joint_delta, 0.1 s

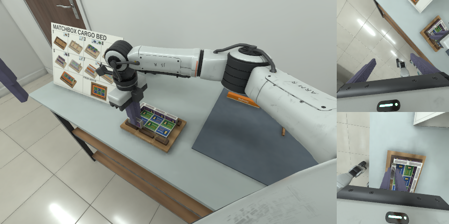R joints 81 13 -85 70 -99 89 19, 534 -54 71, 0 0 -100, 61 -79 0, 14. L joints 123 40 -107 85 -66 98 -137, 492 239 307, 0 0 -100, 0 -100 0, 128. Torso joints 382. Base. Head -22 48. Camera 143 -29 529, 62 -25 -74, -37 -93 0

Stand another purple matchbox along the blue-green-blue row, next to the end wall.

R497498498496498495497498 B500500500 E499500
